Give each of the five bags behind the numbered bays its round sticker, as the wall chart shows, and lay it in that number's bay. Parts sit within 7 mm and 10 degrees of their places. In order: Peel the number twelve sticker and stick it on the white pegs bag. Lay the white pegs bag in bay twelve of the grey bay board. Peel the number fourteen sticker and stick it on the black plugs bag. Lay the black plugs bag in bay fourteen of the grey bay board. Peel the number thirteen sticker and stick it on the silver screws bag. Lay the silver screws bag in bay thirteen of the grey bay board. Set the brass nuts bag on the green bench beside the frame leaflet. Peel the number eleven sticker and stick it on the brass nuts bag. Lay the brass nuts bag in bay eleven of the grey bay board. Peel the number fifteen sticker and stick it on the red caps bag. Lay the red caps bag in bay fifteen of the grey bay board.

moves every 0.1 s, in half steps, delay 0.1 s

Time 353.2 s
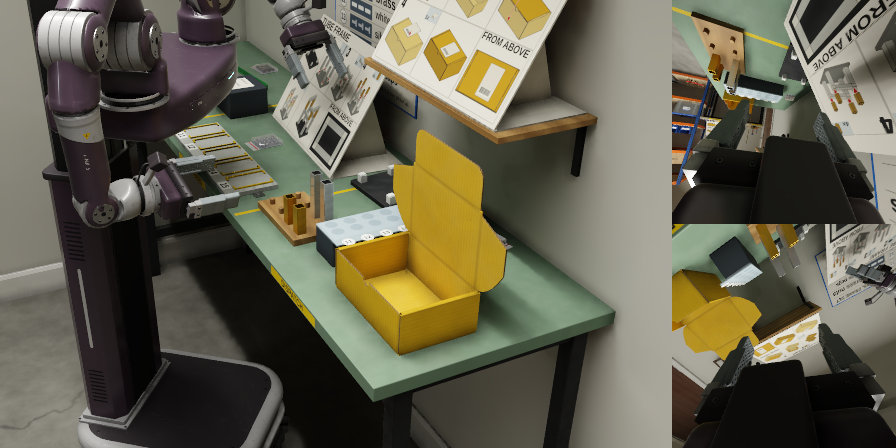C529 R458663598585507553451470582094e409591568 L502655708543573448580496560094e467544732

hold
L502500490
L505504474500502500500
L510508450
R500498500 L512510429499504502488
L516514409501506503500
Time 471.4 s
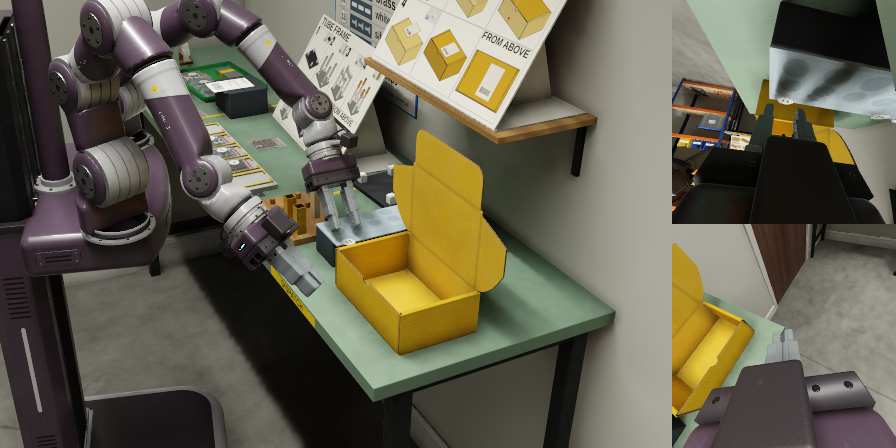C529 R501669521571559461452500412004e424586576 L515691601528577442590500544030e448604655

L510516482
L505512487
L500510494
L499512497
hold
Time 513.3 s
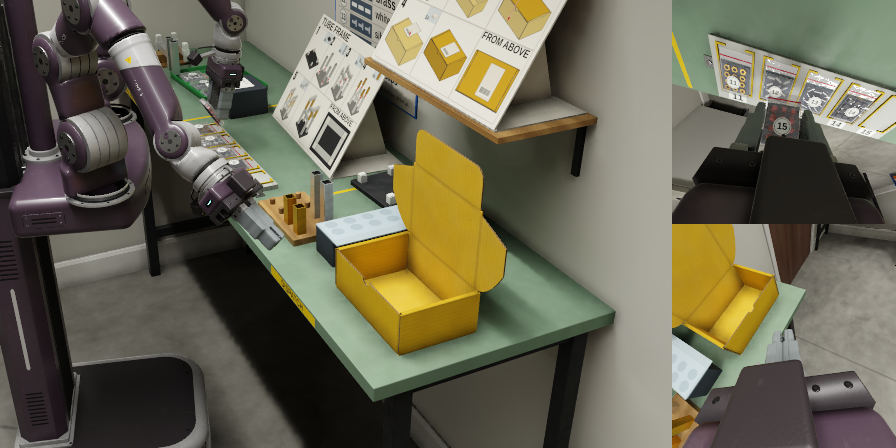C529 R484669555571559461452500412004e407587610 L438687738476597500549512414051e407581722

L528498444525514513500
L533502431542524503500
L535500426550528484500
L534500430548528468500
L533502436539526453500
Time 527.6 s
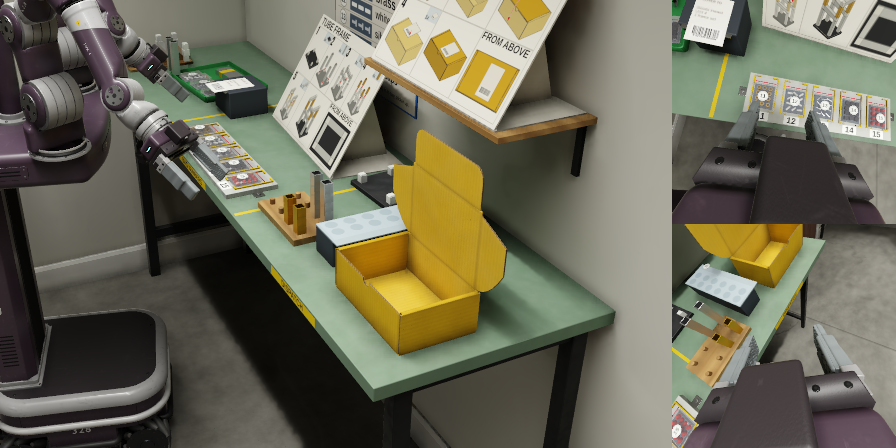C529 R450669608571559461452500412080e373586663 L415675744559575529545500411066e351577758

hold
hold
hold
hold
hold
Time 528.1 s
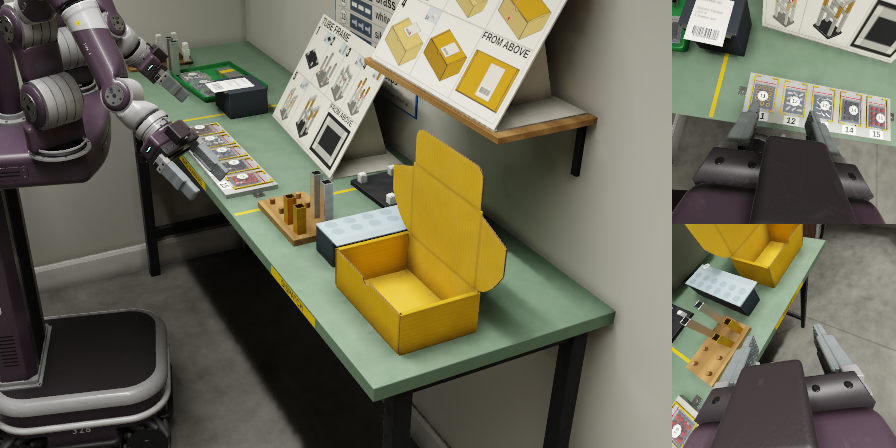C529 R450669608571559461452500412080e373586663 L415675744559575529545500411066e351577758

done
